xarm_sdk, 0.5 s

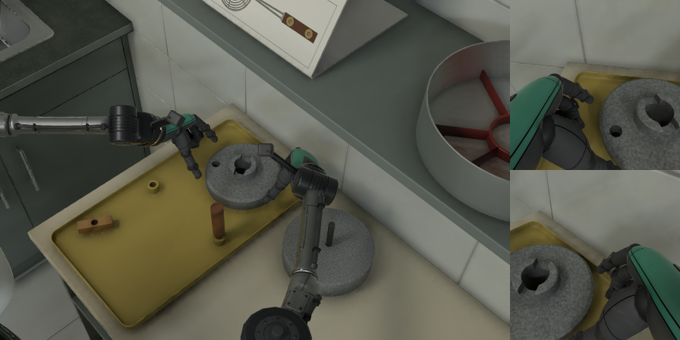R 703 -94 53, -9 49 -87, 98 19 1, 60, tips 15 -5 125, 15 98 125, 6 44 74, -10 40 66, -21 39 60. L 669 68 56, 16 -48 -86, -95 -32 0, 60, tips 15 4 125, 15 -98 126, 7 -43 74, -10 -40 66, -22 -39 59. Base. Camera 5 -545 1100, 51 37 -77, 58 -81 -1
right.set_servo_cartesian([703.1, -94.3, 52.8, 179.5, -29.8, 101.3])
right.set_gripper_position(535)
right.move_thumb(15.3, -4.7, 124.6)
right.move_index(14.9, 98.0, 125.5)
right.move_middle(5.9, 43.5, 74.2)
right.move_ring(-9.8, 40.0, 65.7)
right.move_little(-21.5, 38.6, 59.7)
left.set_servo_cartesian([668.6, 67.9, 55.7, 179.8, -30.4, -71.3])
left.set_gripper_position(533)
left.move_thumb(15.2, 4.5, 124.7)
left.move_index(15.1, -98.1, 125.8)
left.move_middle(6.6, -43.3, 74.2)
left.move_ring(-10.1, -39.9, 65.9)
left.move_little(-21.7, -38.7, 59.5)
base.move(0.0, 0.0, 0.0)

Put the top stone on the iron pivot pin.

right.set_servo_cartesian([701.1, -75.2, 26.5, 179.5, -29.8, 101.4])
right.set_gripper_position(532)
right.move_thumb(15.3, -4.4, 123.9)
right.move_index(15.7, 98.6, 125.3)
right.move_middle(5.9, 43.5, 74.3)
right.move_ring(-9.8, 40.1, 65.5)
right.move_little(-20.8, 38.6, 59.0)
left.set_servo_cartesian([669.4, 46.7, 25.4, 179.8, -30.4, -71.2])
left.set_gripper_position(531)
left.move_thumb(15.3, 4.4, 124.7)
left.move_middle(6.6, -43.3, 74.3)
left.move_ring(-10.2, -39.9, 66.1)
left.move_little(-21.4, -38.6, 59.4)
